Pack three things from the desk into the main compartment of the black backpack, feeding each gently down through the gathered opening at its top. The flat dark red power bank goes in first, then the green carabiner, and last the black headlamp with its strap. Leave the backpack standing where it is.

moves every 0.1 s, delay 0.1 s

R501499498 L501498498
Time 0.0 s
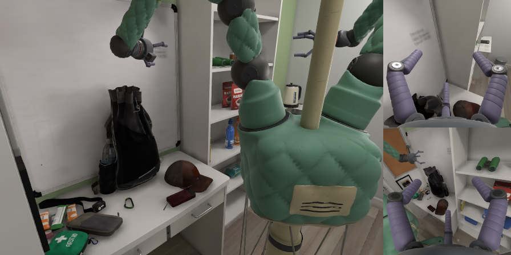C520 R622495534403507522518460590102e674440450 L458504510532507594589465472102e498439432

L501502497
L502508495
L504520491499501499500
R501498499 L505533486498501498500
L507546481495503495500
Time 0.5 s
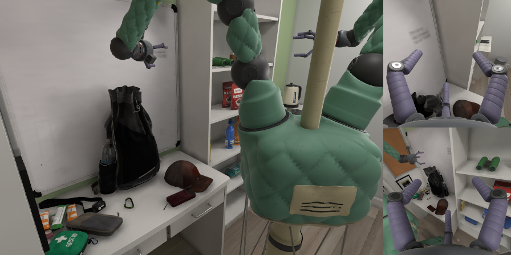C520 R622495534403507522518460590102e674440450 L459506509532507594589464472102e497439432

L508557477492504492500
L509563474489506489500
L510567473487506488500
L510568473486506487500
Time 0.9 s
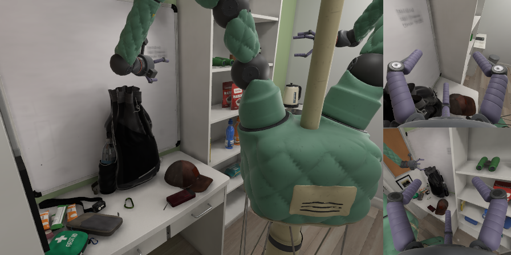C520 R622495534403507522518460590102e674440450 L461526501538512592584454472102e486449433

L510568473485506487500
L510568473484506488500
L510568472484506488500
L510568472484505489500
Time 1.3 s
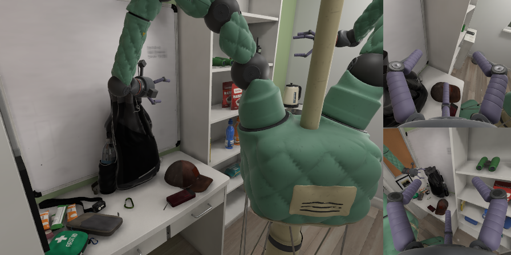C520 R622495534403507522517460590102e674440450 L464548493546521586574438475102e475460433

L511568472484505489500
L510568473483504489500
L511568473483504489500
L510568473482503490500
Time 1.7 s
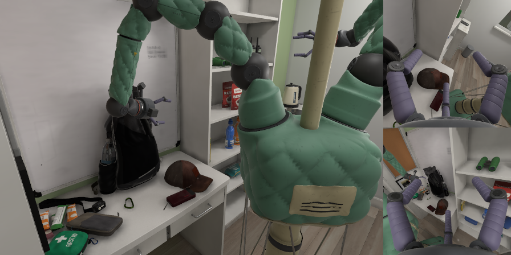C520 R622495534403507522517460590102e674440450 L467571485554529579564425483102e466474432

L510568473482503490500
L509568473482503491500
L509568474482503491500
L509569476482503492500
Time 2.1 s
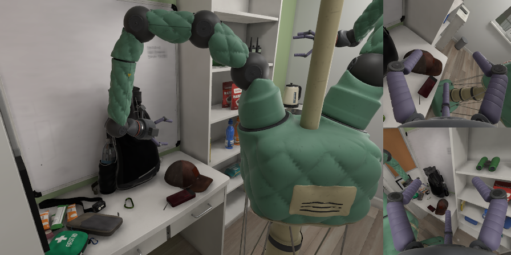C520 R622495534403507522517460590102e674440450 L469593476561537571554416497102e459490431

L508569477481502492500
L507570480481502492500
L506570482481501493500
L504571485482501494500
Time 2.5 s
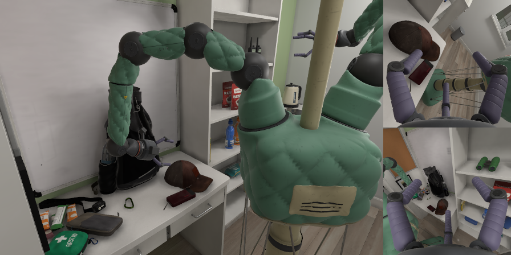C520 R622495534403507522518460590102e674440450 L471616469567543561546412513102e455508431

L503572488484501495500
L502569491487500497500
L501563494492500498500
L500551497
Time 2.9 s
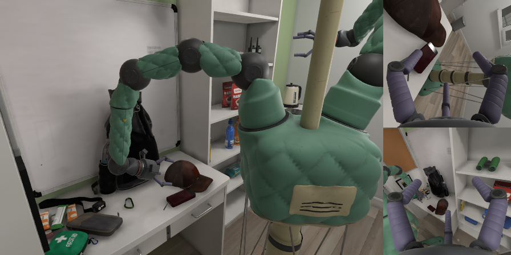C520 R622495534403507522518460590102e674440450 L472639466570549552540413527102e454528432

L500537499
L500522500
L500510500
hold
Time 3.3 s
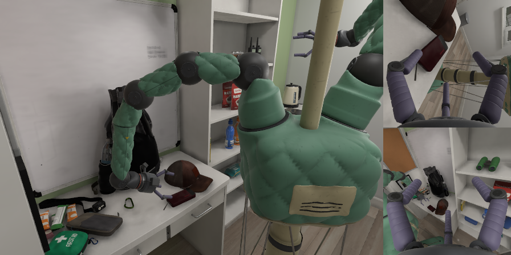C520 R622495534403507522517460590102e674440450 L472651465571549551540413529102e456538432

hold
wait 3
L502498499
L502497499
hold
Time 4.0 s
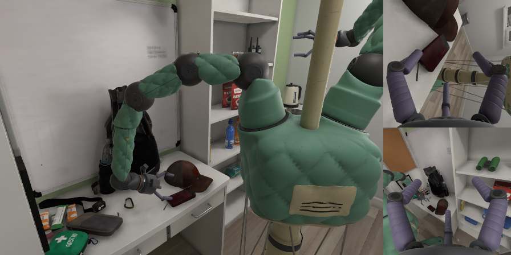C520 R622495534403507522518460590102e674440450 L472652466570550551540413529102e456538432

hold
hold
L504504501
L507511504
L512521508499500501500
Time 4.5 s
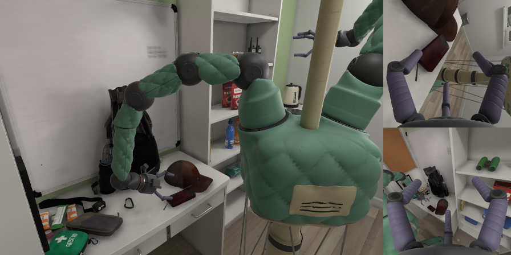C520 R622495534403507522518460590102e674440450 L472652466570550551540413529102e456538432

L515528512
L517531512
L516531511
L514526508
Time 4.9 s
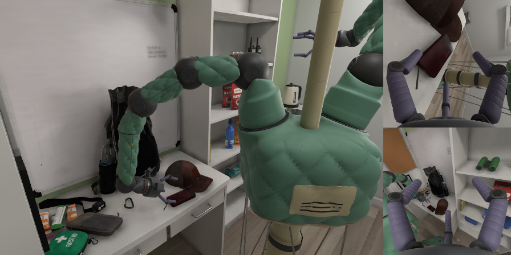C520 R622495534403507522518460590102e674440450 L476660469570550551541414530102e458546434

L511520507
L507512504
hold
L501501500
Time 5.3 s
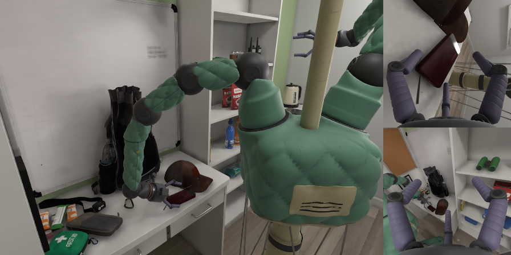C520 R622495534403507522518460590102e674440450 L480668472570550551541414530102e461553436

L501499499500499500460
L501499499500500500460
L501499499500500500460
hold
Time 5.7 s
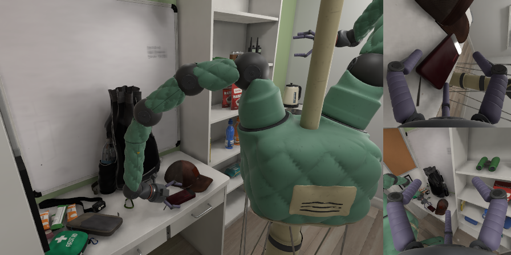C520 R622495534403507522518460590102e674440450 L480669472570551551541414530101e461554436

L501498499500500500460
L501498499500500500460
L501498499500500500460
L501498499500500500460
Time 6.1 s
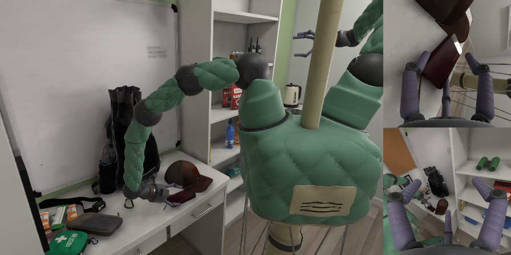C520 R622495534403507522518460590102e674440450 L480669472570551551541414530077e461554436

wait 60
L501491499
L501483499
L500467500
L499452500501500501500
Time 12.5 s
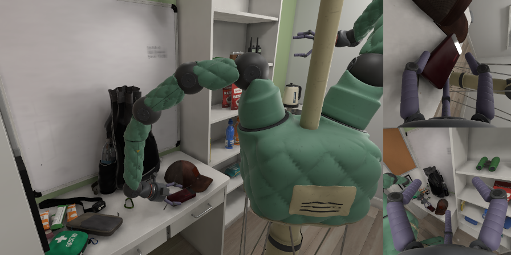C520 R622495534403507522518460590102e674440450 L480666472569551551541414531077e460552436

L499438500501500503500
L497430501502501506500
L496425502503502512500
L494424503503503517500
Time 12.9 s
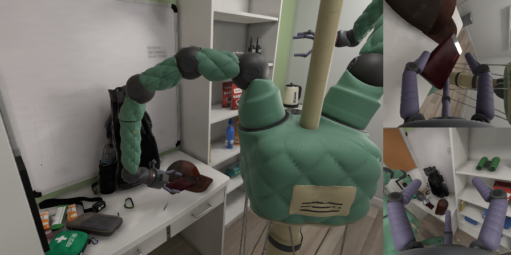C520 R622495534403507522518460590102e674440450 L479645472566555551547417530077e456526437

L493424504503503521500
L491425505502504523500
L491425506502505524500
L490425506502506525500
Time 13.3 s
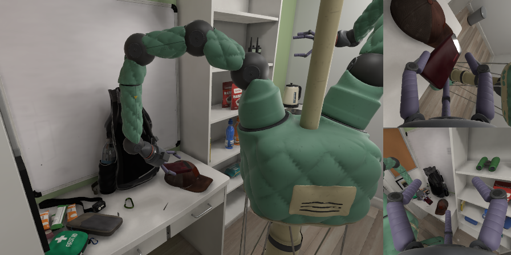C520 R622495534403507522518460590102e674440450 L476622474551570550568431526077e460494438

L490425505501506525500
L490425505500506524500
L490426505499506524500
L489426505498507524500
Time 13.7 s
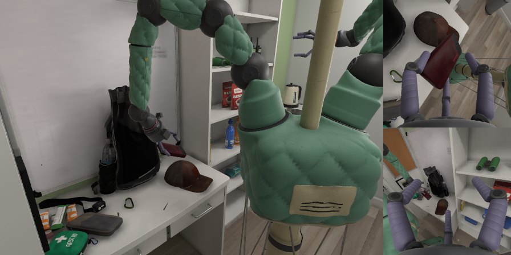C520 R622495534403507522518460590102e674440450 L472598476533582547586453521077e475465437

L489425505497508524500
L489425505497508524500
L490425505496508524500
L489425505495508523500
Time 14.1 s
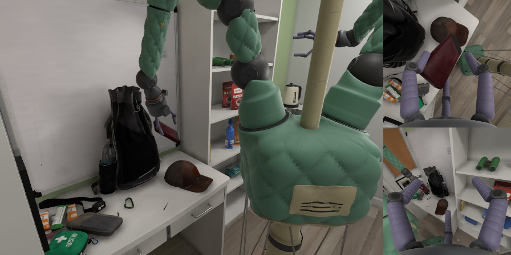C520 R622495534403507522518460590102e674440450 L469578478516589542596476516077e491448435

L489424505494509523500
L488424505493509523500
L488424505493509523500
L487425506492509522500
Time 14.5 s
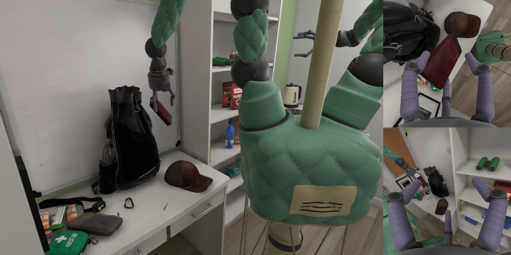C520 R622495534403507522518460590102e674440450 L466555480496594535600502507077e513432428

L485425507491509522500
L481426510490509522500
L474428515489508522500
L467433520488508522500
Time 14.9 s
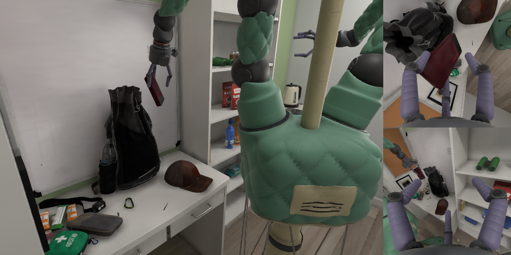C520 R622495534403507522518460590102e674440450 L461532483476593526596526494077e528427417

L457445528488508521500
L450458535488507519500
L444475541490506515500
L442488544493504511500
